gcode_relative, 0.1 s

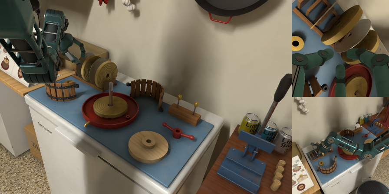R 573 238 181, 55 -24 -80, 0 -96 28, 27, tips 0 -22 153, 19 11 153, -18 11 153. Base. Camera -188 -418 611, 78 30 -54, 41 -91 8

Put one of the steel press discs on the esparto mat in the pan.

G91 G1 X17.4 Y13.4 Z-2.2 A4.3 B0.6 C-2.9 S26.9
